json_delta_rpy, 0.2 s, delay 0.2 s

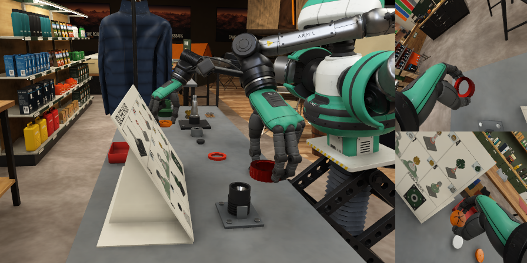R 596 -97 988, -1 0 -100, 94 33 -1, 40, tips 17 20 124, 25 75 125, 7 74 125, -10 43 56, -22 42 51. L 438 434 1033, 1 0 -100, 32 -95 0, 50, tips 15 -14 124, 24 -79 125, 6 -78 125, -10 -43 56, -22 -41 51. Base. Camera 644 950 1249, -14 -95 -27, -99 14 2

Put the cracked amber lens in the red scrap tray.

{"right": {"position": {"x": 45.1, "y": -14.8, "z": -19.8}, "rotation": {"roll": 0.1, "pitch": -0.1, "yaw": -0.2}, "grip": 0.27}, "left": {"grip": 0.36, "thumb": {"thumb_x": -1.4, "thumb_y": 0.1, "thumb_z": -0.8}}}
